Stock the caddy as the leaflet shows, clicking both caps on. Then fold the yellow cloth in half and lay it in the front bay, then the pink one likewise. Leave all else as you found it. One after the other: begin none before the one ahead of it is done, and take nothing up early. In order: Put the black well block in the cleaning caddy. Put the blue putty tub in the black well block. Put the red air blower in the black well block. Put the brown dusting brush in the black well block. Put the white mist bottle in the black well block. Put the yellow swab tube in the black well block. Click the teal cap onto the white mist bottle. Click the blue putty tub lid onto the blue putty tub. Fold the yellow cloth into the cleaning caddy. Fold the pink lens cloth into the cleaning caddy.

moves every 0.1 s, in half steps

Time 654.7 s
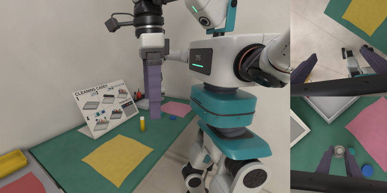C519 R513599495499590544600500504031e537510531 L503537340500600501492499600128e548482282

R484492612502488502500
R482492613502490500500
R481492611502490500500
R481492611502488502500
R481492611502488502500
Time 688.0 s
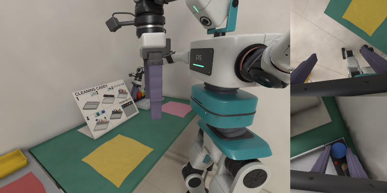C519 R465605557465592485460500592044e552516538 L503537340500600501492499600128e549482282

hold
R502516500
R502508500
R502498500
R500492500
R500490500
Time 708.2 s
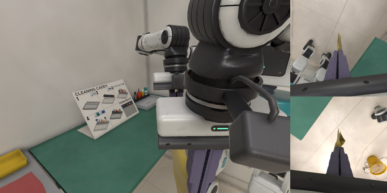C519 R522559340500598482600500498002e501494428 L521559293500598518400500502002e593495294

R500500498 B517501579
B516501576
B515501572
R500500502 B514501568
B513501562
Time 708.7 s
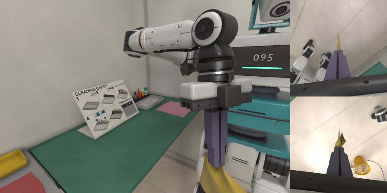C519 R537560309505598483597500526002e492494387 L549559264495598517403500474002e618495284

B511501555
B510501548
B509500541
R498500500 L498500500 B507500532
B505500523
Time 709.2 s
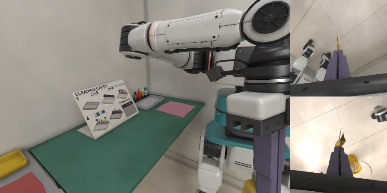C519 R549560293507598484591500541002e493494361 L568559251493598516409500459002e635495282

R498498502 L498500502 B503500514
R498498502 L498500502
B500500498
B500500492
B501500487
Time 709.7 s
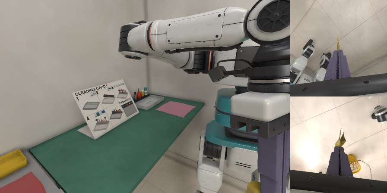C519 R549559293508598484591500541002e493494359 L568559251493598516409500459002e636495282

B502500482
B503500477
L498500500 B504500472
B504500468
L498500500 B505500463
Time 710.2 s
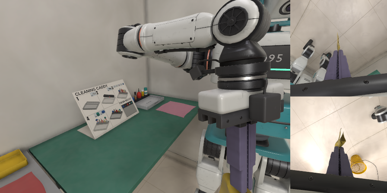C519 R538559299506598483595500531002e490494369 L553559254494598517405500469002e624495279

R498500502 B505500458
B505500454
R498500500500502500500 B506500450
R500500500 B507500445
L498500500500502500500 B507499441
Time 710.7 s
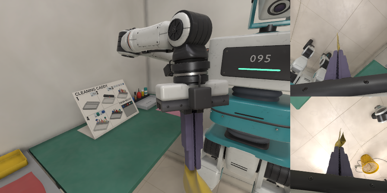C519 R520559312502598482599500512002e486494389 L526559265498598517401500488002e602495276

B507499438
B507499435
B508500431
B509500428
B509500426
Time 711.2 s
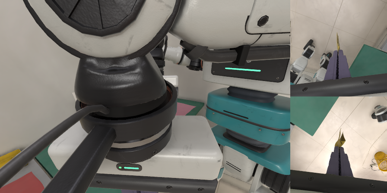C519 R500559334498598482599500486002e488494417 L494559288503598517401500514002e571496279

B509499424
R500500502 B509499421
B509499419
B510499418
B510499416
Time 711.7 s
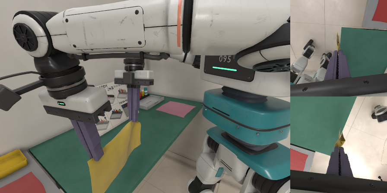C519 R486559367493598484590500456002e499494449 L466559324508598516410500544002e536496292

B510499415
B510499415
L500500502 B510500415
B510500414
R500500500502500500500 B510499414
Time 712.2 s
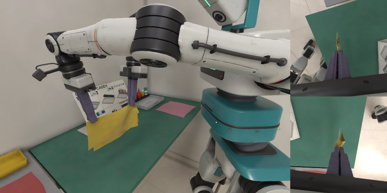C519 R482560404488598487571500430002e520494478 L449560371513598512429500571002e505496317

B510499415
B510499416
B509499417
B509499419
L500498500 B509499421
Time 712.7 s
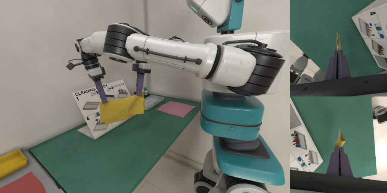C519 R490560440485598492546500411002e550494498 L448559418516598508455500589002e485496350

B509500423
B509500425
B509500427
B509499430
B508499433
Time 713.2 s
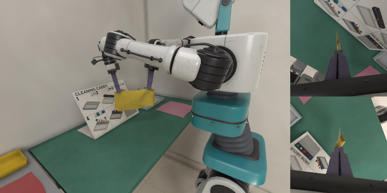C519 R506560468483598497519500402002e580494507 L460559459517598503481500598002e476496384

B507499436
B507500440
L500500498 B507500444
B506500448
B505500452
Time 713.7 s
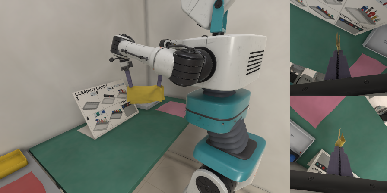C519 R523560486483598500497500400002e605494508 L476560487517598499503500600002e476495411

R500498498 B505500457
B505500461
L498500500 B504500466
B503500470
B503499475
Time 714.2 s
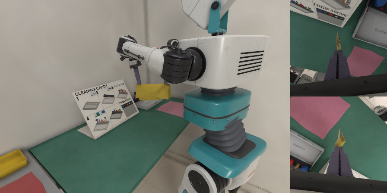C519 R536559495483598503484500401002e620494506 L489559502517598497516500599002e479495428

L500500498 B503499480
B502500485
R498500498 L498500498 B501501490
R498500498
hold
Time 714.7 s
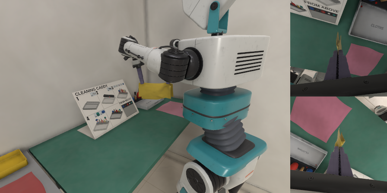C519 R539559497483598503480500402002e625494504 L493559506517598496520500598002e480495434

hold
hold
hold
hold
hold
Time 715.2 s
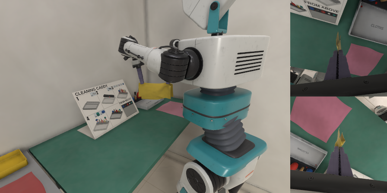C519 R539559497483599503480500402002e625494505 L493559506517598497520500598002e480495433

hold
hold
hold
hold
B506500500
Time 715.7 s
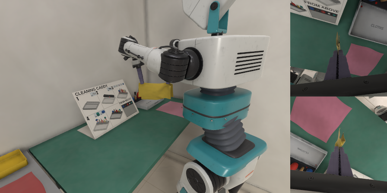C519 R539559497483598503480500402002e625494505 L493559506517598497520500598002e480495433

B518500500
B528500500
B527500500
B515500500
hold
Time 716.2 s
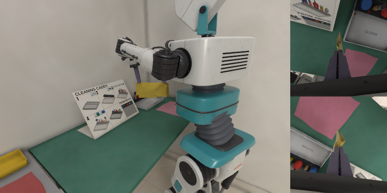C519 R534560508483599503480499402002e620494514 L487560516517598496520500598002e475495443

hold
hold
hold
hold
hold
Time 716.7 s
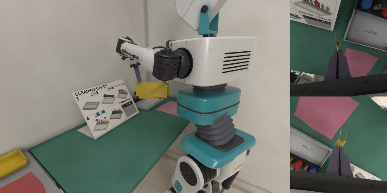C519 R534559506483599503480500402002e620494514 L488559515517598497520500598002e475495443

hold
hold
hold
hold
hold
